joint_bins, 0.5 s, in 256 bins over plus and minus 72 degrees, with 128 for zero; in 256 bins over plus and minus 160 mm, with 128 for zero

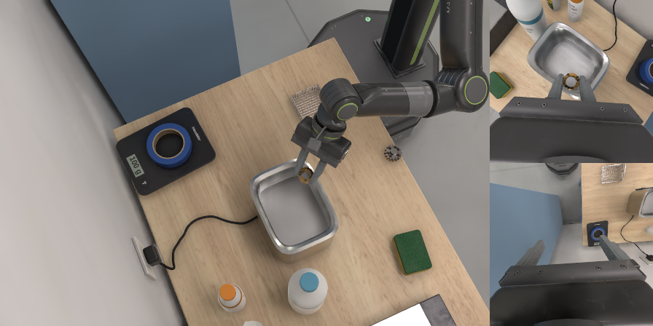R joints 119 -6 6 26 -116 32, 614 72 522, 0 0 -100, 0 100 0, 110. L joints 19 55 99 -143 89 40, 558 533 204, 45 28 -85, 52 -85 0, 30. Torso joints 860. Camera 776 901 1480, -8 -33 -94, -92 40 -6

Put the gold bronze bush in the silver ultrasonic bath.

127 128 129 128 127 128 255 146 118 82 120 109 103 0 128
